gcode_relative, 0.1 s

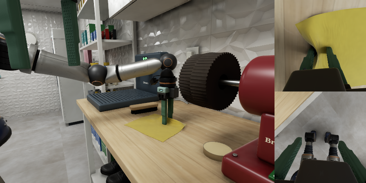R 408 40 1108, 0 0 -100, 0 -100 0, 80. L 527 461 863, -1 -3 -100, -52 -85 3, 26. Camera 582 -139 1100, -28 94 -19, 96 28 -4

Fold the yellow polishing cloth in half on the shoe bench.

T2 G91 G1 X-0.7 Y-0.3 Z1.0
